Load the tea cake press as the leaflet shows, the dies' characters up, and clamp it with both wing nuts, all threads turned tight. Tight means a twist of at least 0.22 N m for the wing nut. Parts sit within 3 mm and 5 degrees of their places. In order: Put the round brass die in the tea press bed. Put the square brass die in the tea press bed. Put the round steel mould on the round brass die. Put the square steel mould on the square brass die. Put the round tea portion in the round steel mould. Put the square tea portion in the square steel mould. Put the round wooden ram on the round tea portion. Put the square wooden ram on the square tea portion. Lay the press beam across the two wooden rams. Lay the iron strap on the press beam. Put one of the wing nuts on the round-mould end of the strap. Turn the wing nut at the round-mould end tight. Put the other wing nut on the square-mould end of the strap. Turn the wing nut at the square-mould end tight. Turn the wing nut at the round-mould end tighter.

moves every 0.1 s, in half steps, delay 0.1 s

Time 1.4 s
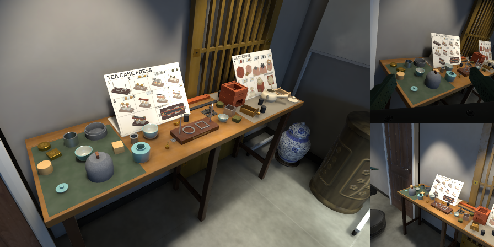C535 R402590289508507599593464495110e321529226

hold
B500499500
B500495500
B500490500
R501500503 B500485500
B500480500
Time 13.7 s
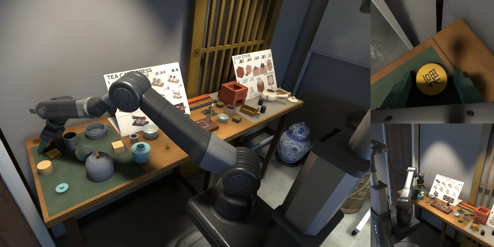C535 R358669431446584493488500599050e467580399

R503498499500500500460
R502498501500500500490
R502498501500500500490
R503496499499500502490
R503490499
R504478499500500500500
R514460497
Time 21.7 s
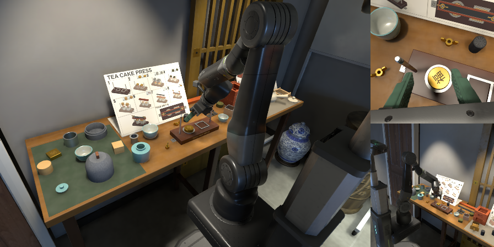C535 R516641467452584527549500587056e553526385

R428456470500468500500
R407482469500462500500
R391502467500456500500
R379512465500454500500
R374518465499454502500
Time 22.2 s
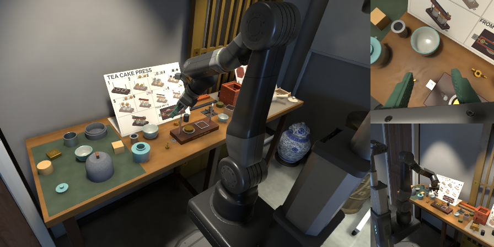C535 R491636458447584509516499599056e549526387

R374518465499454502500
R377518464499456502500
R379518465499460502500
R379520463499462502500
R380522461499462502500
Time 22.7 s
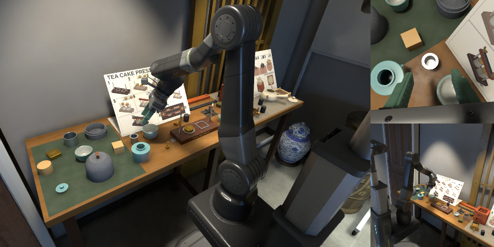C535 R458641449448584488478500598056e532531398

R381522459499464502500
R381522459499468502500
R383522458499470502500
R383522458499470502500
R383524458499470502500
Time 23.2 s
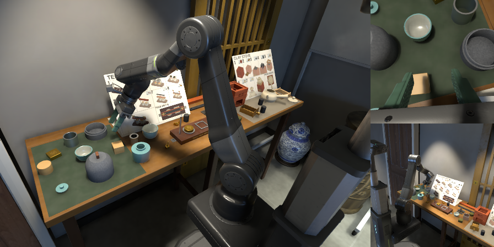C535 R427647438454584473450500587056e510541404

R383526460499472502500
R385526460499474502500
R385526460501474503500
R385526460501476503500
R391526461499478502500
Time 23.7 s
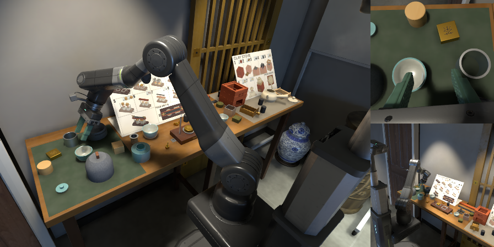C535 R395654428462584462430500572056e487558405

R406522466499482502500
R422518474499484502500
R447512483499490502500
R468508488499494502500
R488500493
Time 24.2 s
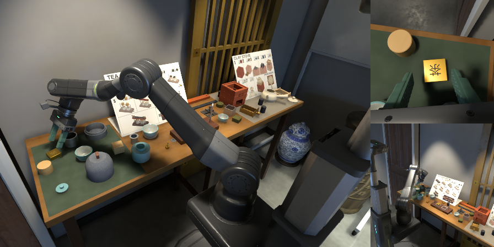C535 R377658421467584457422500562056e473573404

hold
hold
R502498501
R502500501
R501506498
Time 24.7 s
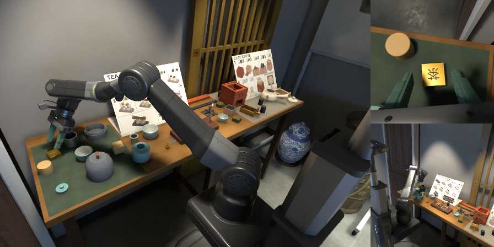C535 R376659421466584457422500562056e473574404

R498514495
R495526492500502500500
R493534489
R495536492
R498532495
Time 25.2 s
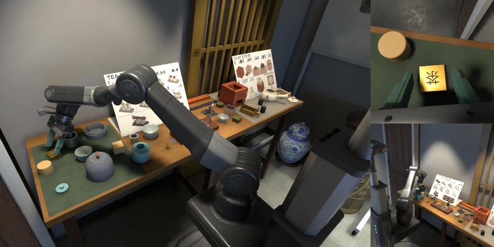C535 R374666419466584458422500563056e470577404

R501524498
R503514499
hold
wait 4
R504496499
hold
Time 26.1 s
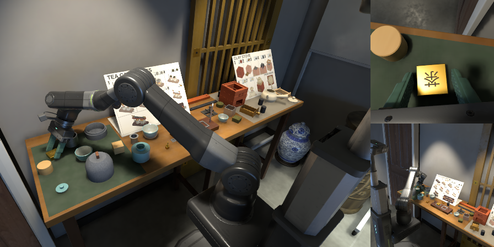C535 R374670419466584458422500563056e469579404

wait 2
R502498501500500500460
R502498501500500500460
R504498501500500500460
hold
R503496499499500502460
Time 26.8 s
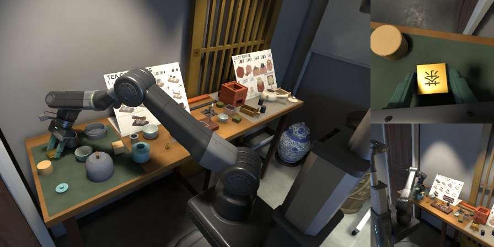C535 R375670419466584458422500563044e469579404

R501496498499500502490
R503492499500500500490
R503484499500500500490
R509472499500502500500
R522460499500504500500
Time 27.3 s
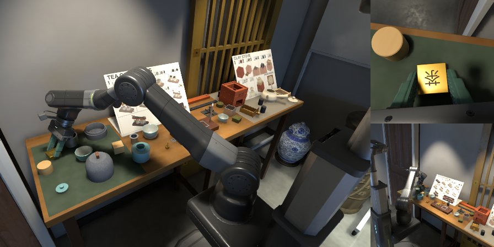C535 R375667419466584458422500563044e470577404

R540446500499508502500
R565438498499514502500
R586438497500518500500
R606444496500522500500
R617450495500524500500
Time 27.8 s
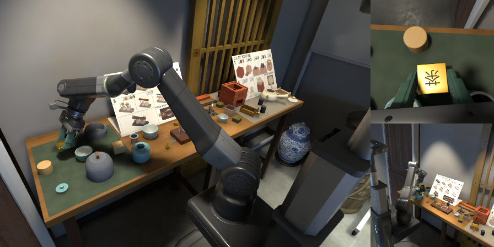C535 R393654418459584463432500573044e487556400

R622454497501526498500
R625456502501526498500
R626460505500528500500
R625460507500528500500
R625462507499528497500
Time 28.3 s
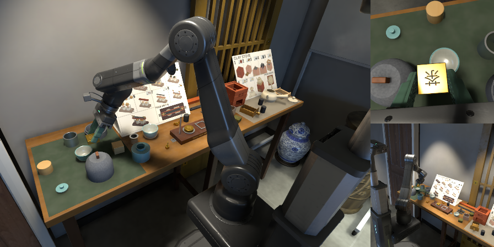C535 R426643419451583474453499588044e515536393

R626464511499530497500
R626468516500532500500
R624476521500532500500
R623488530500532500500
R620502539501532498500
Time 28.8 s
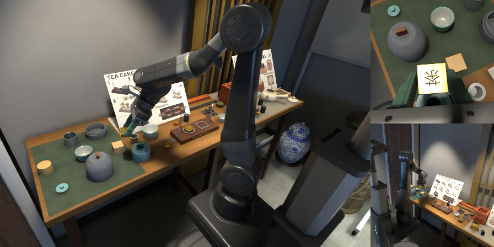C535 R458636424446583489479500598044e543526383

R618514549501532498500
R616520557501534498500
R617524559500538500500
R619524560500540500500
R619524560501540498500
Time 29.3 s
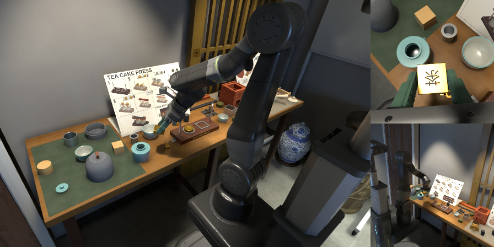C535 R490642438445583507512500599044e555525377

R618524562501542498500
R618526562501544498500
R620526562501546498500
R620524562501546498500
R615524565500546500500
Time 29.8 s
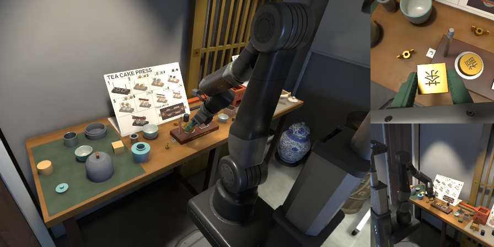C535 R521648453452584527550500587044e556525380

R604526572500546500500
R585526576501544498500
R565524574501538498500
R543518564501530498500
R523512549500520500500
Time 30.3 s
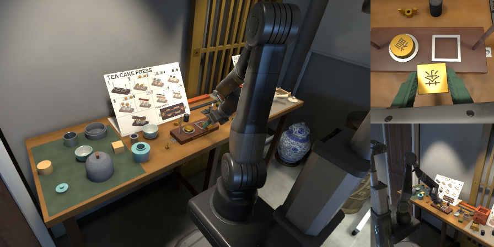C535 R542655471465584542577500564044e556527395

R508506531500510500500
R501502515500504500500
R499498504
hold
hold
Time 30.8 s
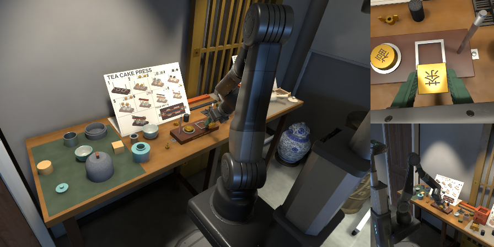C535 R543656475467584544580500560044e555528398

hold
hold
hold
R498500499
R496500499
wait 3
R494498504
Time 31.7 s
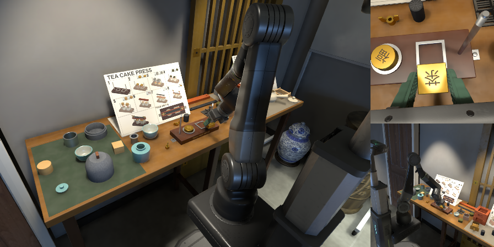C535 R542656475467584543580500560044e555528399

R487502512
R479506524
R471508534
R473512535
R479514529
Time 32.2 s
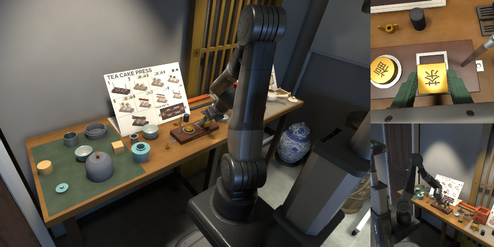C535 R537659482467584543580500560044e552530406

R488516517
R494516504
R499514497
R501508498
R501502498
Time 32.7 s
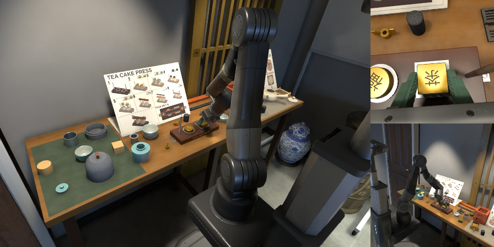C535 R535663484467584544580500560044e551532412

hold
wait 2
R501500498501500498510
R501500498501500498509
hold
hold
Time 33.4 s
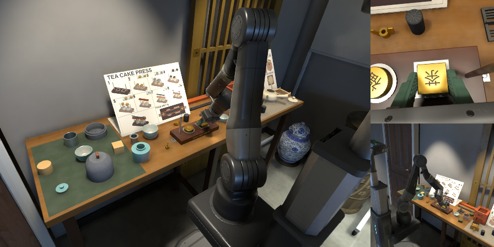C535 R535663484468584544580499560044e551532412

hold
hold
R498498499
hold
hold
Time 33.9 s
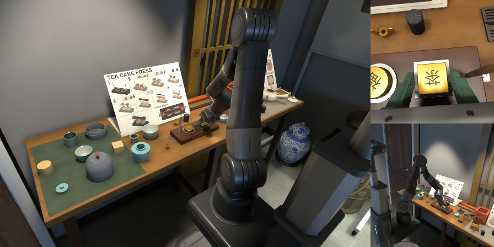C535 R535663484468584544580499560053e551532412

hold
R501492498
R502484494
R506474483502502501500
R508466471
R501462451500498500500
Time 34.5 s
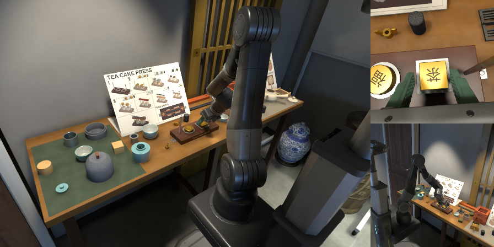C535 R536658481468584545581499559053e552530405

R483464434500494500500
R458470421500486500500
R438478414500478500500
R417482411500472500500
R405482410498468499500
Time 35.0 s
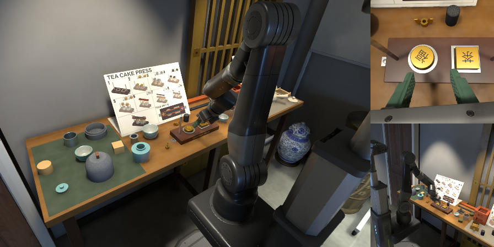C535 R524651461462584540571499570053e554526384

R399482415497464501500
R397484420499462502500
R392488433499464502500
R385492448499466502500
R378496467499468502500
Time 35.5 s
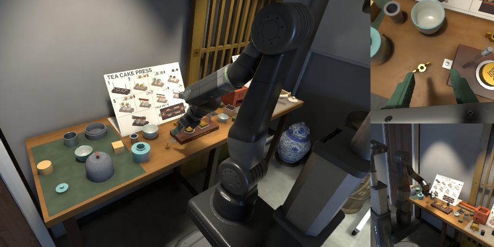C535 R496648442452584525546499589053e554525377

R373500482499472502500
R370502496499476502500
R368502501500478500500
R368502501500480500500
R368504501499484502500
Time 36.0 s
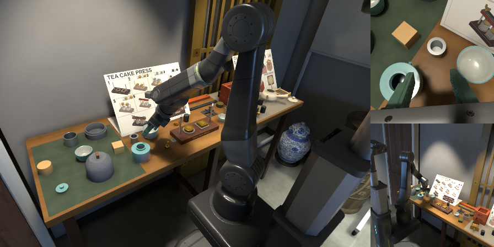C535 R463648440448584514525499597053e536528387

R370504502499486502500
R370504502499486502520
R370504502499488502500
R369504504499490502500
R371504504499490502500
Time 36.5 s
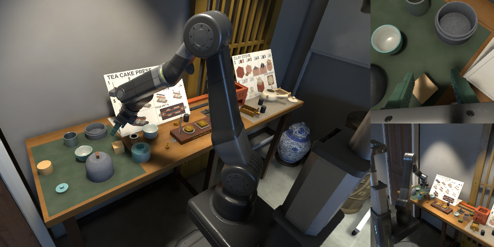C535 R428650440446584508514500599073e514536394

R372504503499490502500
R372504503499492502500
R375504504501494503500
R392504504502494501500
R412502502
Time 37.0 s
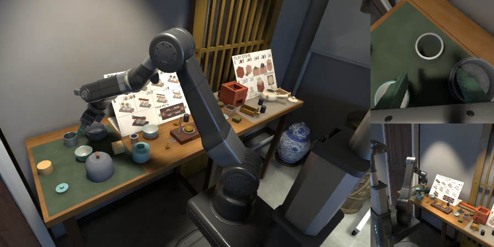C535 R396651441446584504507500600073e493550397

R439500504499498502500
R463500502
R484498503
hold
R502498501
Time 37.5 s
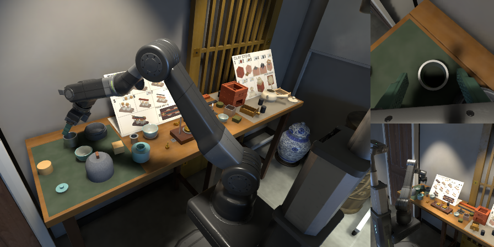C535 R386652441446584503506500600073e487555398

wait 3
R504496501
hold
hold
R504498499
hold
hold
R498504499500498500500
